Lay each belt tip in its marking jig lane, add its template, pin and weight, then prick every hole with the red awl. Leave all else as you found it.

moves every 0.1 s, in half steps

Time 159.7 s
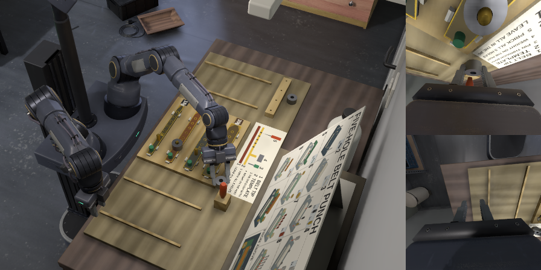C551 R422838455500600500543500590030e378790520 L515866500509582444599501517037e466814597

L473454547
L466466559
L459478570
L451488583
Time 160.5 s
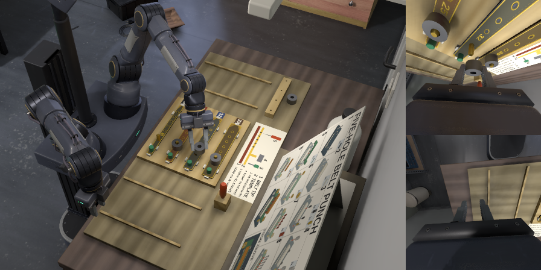C551 R421838455500600500543500590030e379790520 L497860530510582444599500517037e452791628

L478498536
L490498517
hold
hold
hold
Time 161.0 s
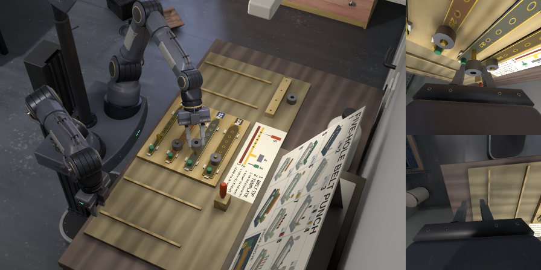C551 R422838455500600500543500590030e379790520 L495860535509582444599501517037e450790632

hold
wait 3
L498512504500500498500
L498528502
L498536502
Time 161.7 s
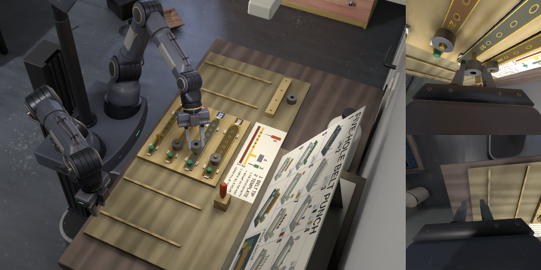C551 R422838455500600500543500590030e379790520 L494863534510582444599500517037e451790632

L500536502
L498528504
L498520504500500500519
L498510504
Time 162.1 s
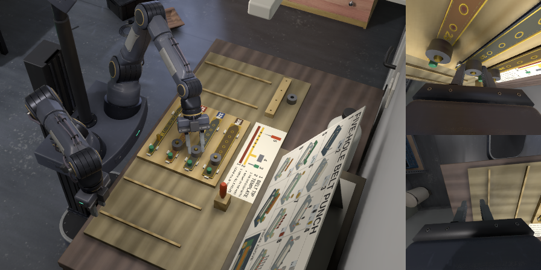C551 R422838455500600500543500590030e379790520 L494870534510582444599500517037e453791630

L500502502
hold
hold
hold
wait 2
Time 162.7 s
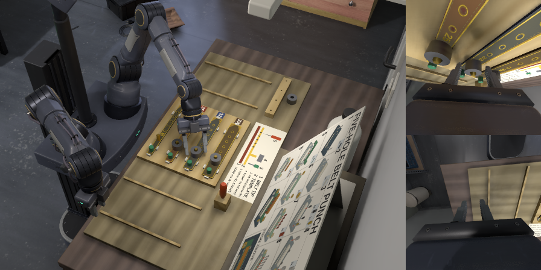C551 R422838455500600500543500590030e379790520 L494871534510582444599500517056e453791630

L500484504
L500470504
L503456508498496500500
L513454513500492500500
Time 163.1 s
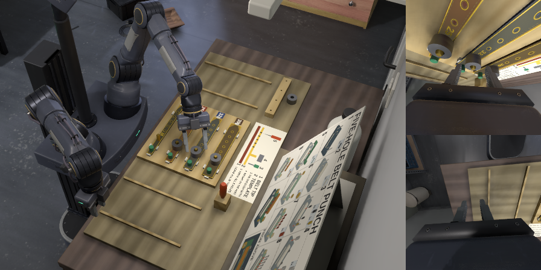C551 R422838455500600500543500590030e379790520 L495865535510582444598500518056e451790631

L537460530500486498500
L563476549500480500500
L588488567500474500500
L597496574500472500500e507500513
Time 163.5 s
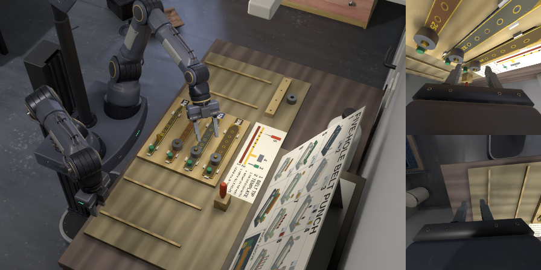C551 R422838455500600500543500590030e379790520 L508860544518582446595500532056e451789636

L602498579500468500500
L601498577500468500500
L601498577500470500500
L601498577500470498500
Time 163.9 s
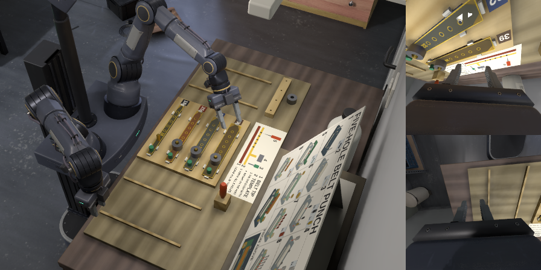C551 R422838455500600500543500590030e379790520 L530859560530582452585500553056e454790637

L600500579500468498500
L598498578500468500500
L600498579500468500500
L599498577500470500500
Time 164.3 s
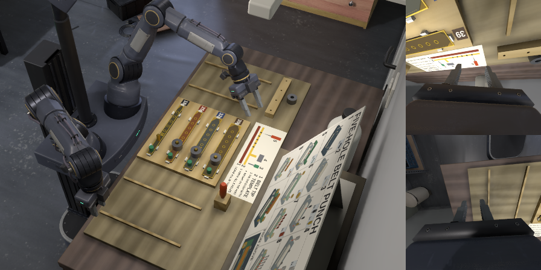C551 R422838455500600500543500590030e379790520 L552859577540582460570500571056e461794636

L600498581500468500500
L600498581500468498500
L598502578500468498500
L595506576498470498500
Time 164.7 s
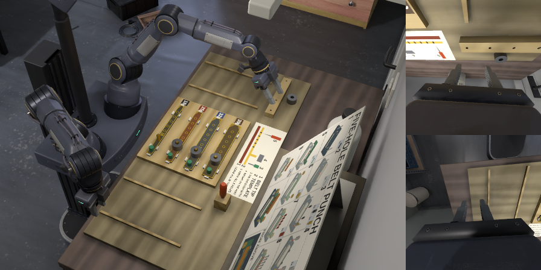C551 R422838455500600500543500590030e379790520 L571859592548583470554500584056e471801634

L585516569500472498500
L567526555500478500500
L543530535500484500500
L518526518500490498500
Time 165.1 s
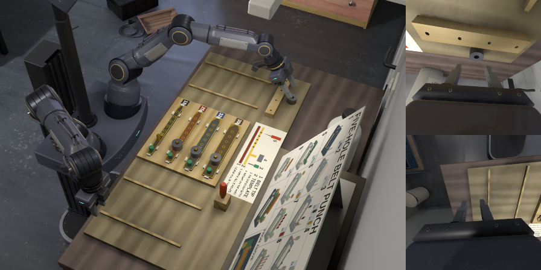C551 R422838455500600500543500590030e378790520 L589865606552583480536500593056e481810632

L503512506
L498502502
hold
hold
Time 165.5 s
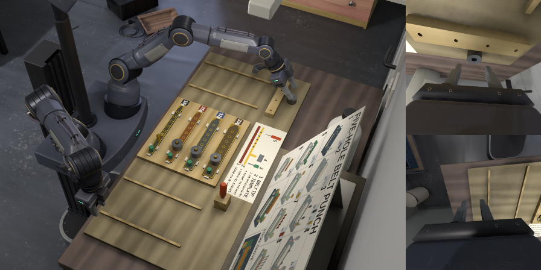C551 R422838455500600500543500590030e378790520 L590867606554582481534500594056e481810632

hold
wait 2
L498498500e501504490
hold
hold
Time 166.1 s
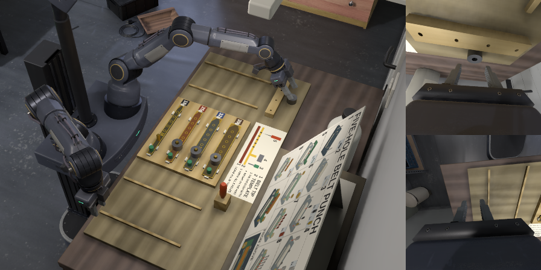C551 R422838455500600500543500590030e379790520 L590867606554582481534499594056e481810631

hold
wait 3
L498514502
L500530504498500502500
L500538504
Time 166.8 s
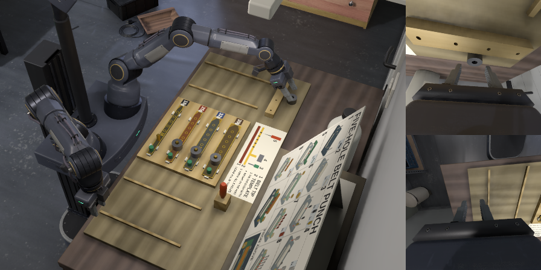C551 R422838455500600500543500590030e379790520 L590870606553582480535500594056e482811631

L500534504
L498526502
L498516502
hold
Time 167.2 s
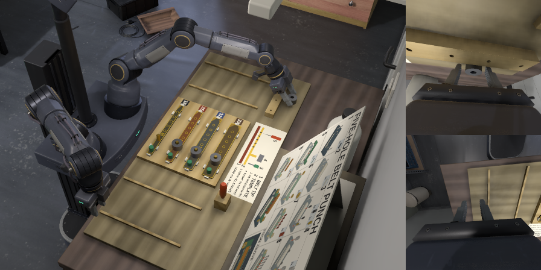C551 R422838455500600500543500590030e379790520 L590876606553582480534501594056e483812631

L498500502
L498498502500500500478
hold
hold
hold
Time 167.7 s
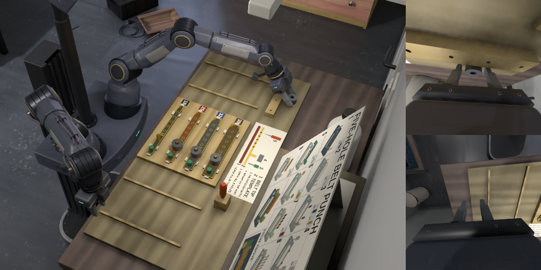C551 R422838455500600500543500590030e379790520 L590876607553582480534501594046e483812631

hold
hold
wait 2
L496486500500502500500
L492470499500504500500
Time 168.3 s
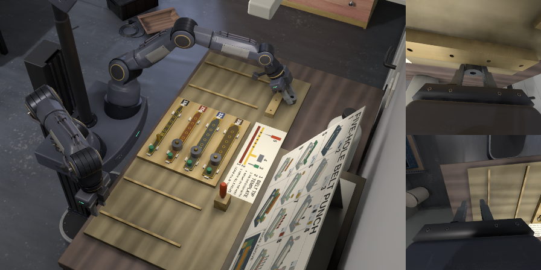C551 R422838455500600500543500590030e379790520 L590875606552583480535501594039e483812631

L475448491500510500500
L454434481500516500500
L427436470500520498500
L405452462500522500500
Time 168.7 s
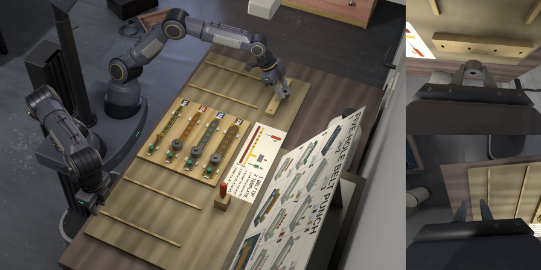C551 R422838455500600500543500590030e378790520 L578863601550582474547500588039e475804634

L390464455500526500500
L386474454500526500500
L384484452500526500500
L384490452500526502500
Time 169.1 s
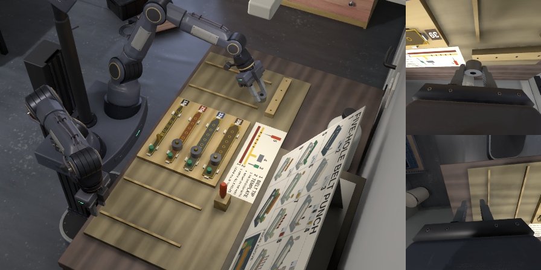C551 R422838455500600500543500590030e379790520 L557858592545582465561500579039e459793641

L382494452500526502500
L380496451500526500500
L380496453500526500500
L380496453500526502500
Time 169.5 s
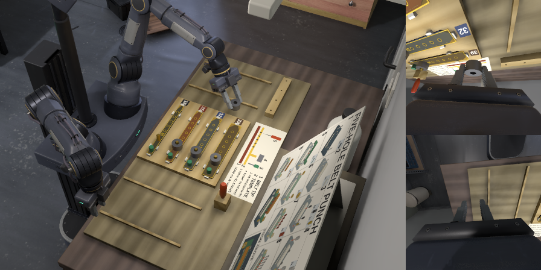C551 R422838455500600500543500590030e379790520 L528857580537582457577500564039e447788649

L382498454500526502500
L382500452500526500500
L382498452500526500500
L380496453500526500500
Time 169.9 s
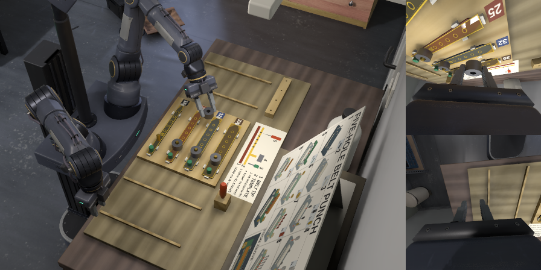C551 R422838455500600500543500590030e379790520 L506858570529582451586500550039e440787656

L382498456500526500500
L380498453500526502500
L384498454498526502500
L384498456498526500500
